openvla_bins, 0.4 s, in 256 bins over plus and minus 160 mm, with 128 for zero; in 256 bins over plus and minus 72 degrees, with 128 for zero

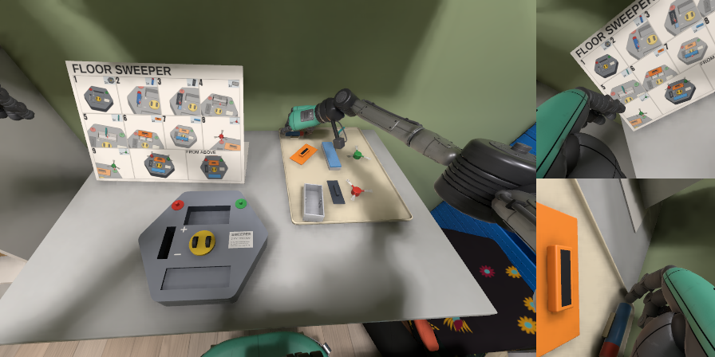R 96 -164 713, -5 9 99, -100 1 -5, 50, tips 15 2 124, 15 91 125, 6 44 74, -10 40 66, -21 39 59. L -356 -54 256, -2 66 75, 13 75 -65, 96, tips 15 12 123, 21 -106 124, 4 -106 125, -13 -107 122, -28 -104 102. Base. Head -7 37. Camera 449, 2 -66 -75

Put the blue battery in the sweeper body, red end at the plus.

128 128 128 128 128 128 102 128 131 128 128 124 128 128 128 128 128 128 128 128 128 128 128 128 128 128 128 128 255 128 128 128 128 128 128 128 128 128 128 128 128 128 128 128 128 128 128 128 128
